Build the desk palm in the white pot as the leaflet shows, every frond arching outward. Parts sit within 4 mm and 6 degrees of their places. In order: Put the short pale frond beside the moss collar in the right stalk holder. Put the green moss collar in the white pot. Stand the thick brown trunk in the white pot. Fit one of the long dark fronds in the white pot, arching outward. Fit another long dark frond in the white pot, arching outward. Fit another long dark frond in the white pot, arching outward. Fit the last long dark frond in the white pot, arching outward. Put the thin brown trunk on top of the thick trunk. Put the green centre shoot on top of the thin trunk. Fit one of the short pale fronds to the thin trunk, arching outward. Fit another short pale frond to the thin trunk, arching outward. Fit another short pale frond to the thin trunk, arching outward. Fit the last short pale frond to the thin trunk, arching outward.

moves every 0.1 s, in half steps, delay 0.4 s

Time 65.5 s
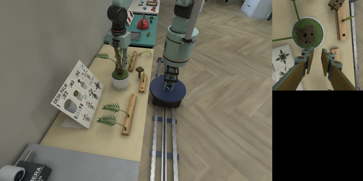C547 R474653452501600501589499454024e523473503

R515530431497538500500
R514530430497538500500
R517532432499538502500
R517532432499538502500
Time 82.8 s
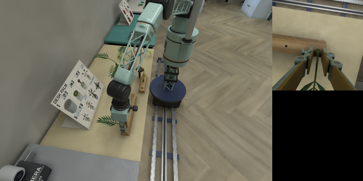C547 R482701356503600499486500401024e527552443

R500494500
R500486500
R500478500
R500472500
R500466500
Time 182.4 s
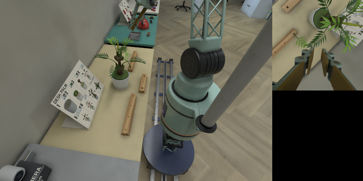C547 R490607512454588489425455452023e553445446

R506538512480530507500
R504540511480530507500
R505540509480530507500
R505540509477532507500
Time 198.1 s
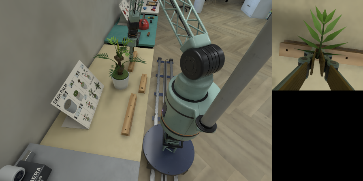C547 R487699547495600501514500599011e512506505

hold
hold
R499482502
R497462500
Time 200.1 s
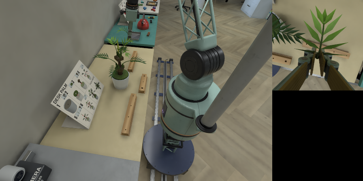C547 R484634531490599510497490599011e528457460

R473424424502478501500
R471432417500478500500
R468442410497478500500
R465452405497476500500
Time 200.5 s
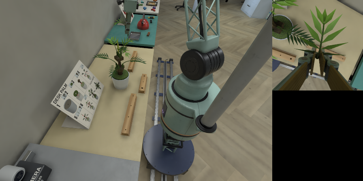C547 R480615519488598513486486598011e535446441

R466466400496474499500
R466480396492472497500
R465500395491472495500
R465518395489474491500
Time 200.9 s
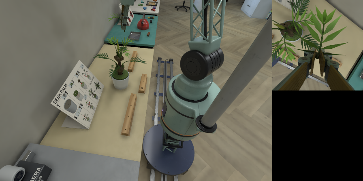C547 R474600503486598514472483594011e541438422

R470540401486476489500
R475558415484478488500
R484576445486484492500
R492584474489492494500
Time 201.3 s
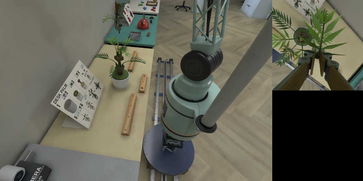C547 R467595482486598511454484587011e543435411

R499582492
R500574500
R500562500
R501556498
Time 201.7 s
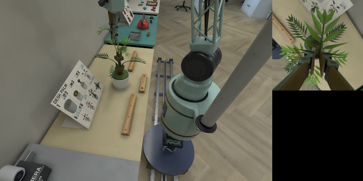C547 R462606465494600503441494580011e533438412

R501546498
R500534500
R500518500
R500508500
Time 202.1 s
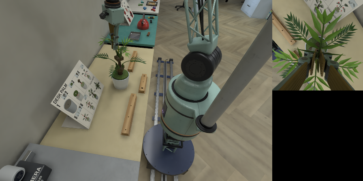C547 R462621464495600499440498580011e523443421

hold
hold
hold
R499500504497502500500
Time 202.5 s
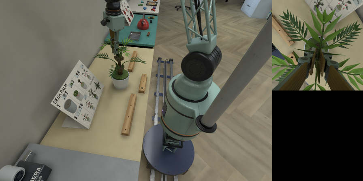C547 R462629464494600500440497580011e518446425

R498502509494504501500
R498506509493504500500
R499510504
R500512500
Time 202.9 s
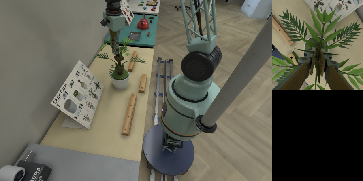C547 R462629464494600500440497580011e518446425

R500510500502500501500
R500510500
R500510500
R500510500
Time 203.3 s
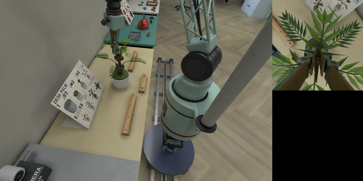C547 R462630465494600496442500581011e517447428

R500510500
R500512500
R500512500
R500510500
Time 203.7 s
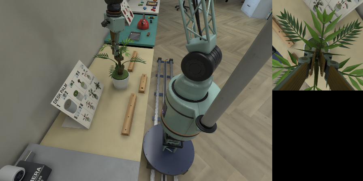C547 R462632465494600497442499581011e515448429

R500510500
R500508500
hold
R500500500
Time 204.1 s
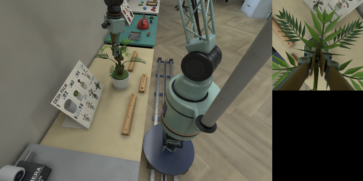C547 R462634466494600497442499581011e514449430

hold
hold
hold
hold
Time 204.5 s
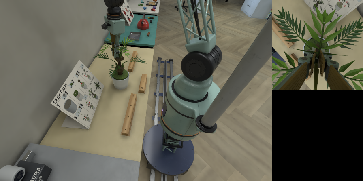C547 R462636466494600497442499581011e513450431

hold
R500500500500500500514
R500500500500500500507
hold
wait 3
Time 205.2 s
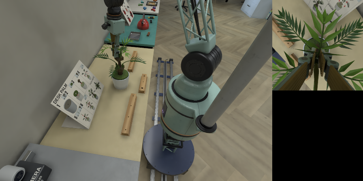C547 R462636466494600497442499581011e513450431

R500498500
R500490500
R501478498
R503466500
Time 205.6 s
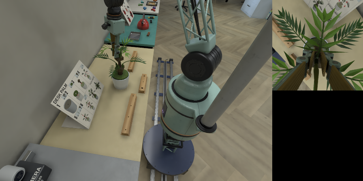C547 R462636466494600497442499581018e513450431

R503454500
R503446500
R503436500
R503424502
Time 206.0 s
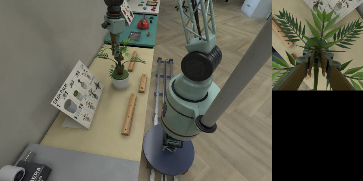C547 R462633466494600497442499581018e515448429

R504416501
R506416499
R504420501498500499540
R504424501498500499540
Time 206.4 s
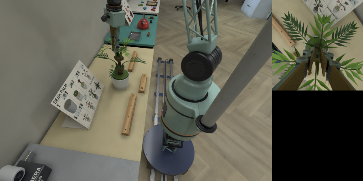C547 R462623465494600497442499581018e522444423

R504428501498500499540
R502434501498500499540
R503440502498500499540
R503444502498500499530
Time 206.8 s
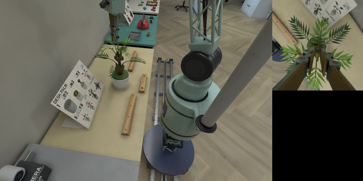C547 R463605465493600497442498581020e534438414

R502456501
R500476500
hold
hold
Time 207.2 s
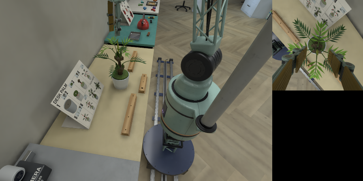C547 R464591466493600497442498581074e542435408

hold
hold
hold
hold
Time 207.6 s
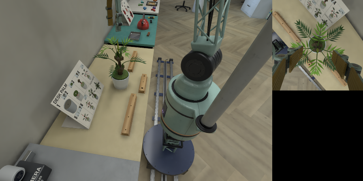C547 R464585465493600497442499581090e544434406

hold
hold
hold
hold
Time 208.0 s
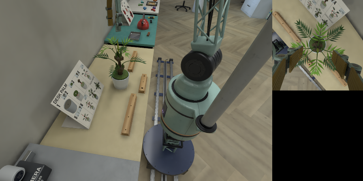C547 R464585466494600496442499581090e544434406

hold
hold
hold
hold
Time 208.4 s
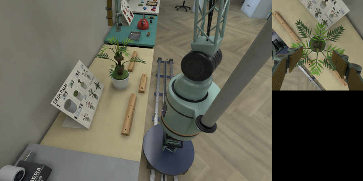C547 R464585466494600496442499581090e544434406

done
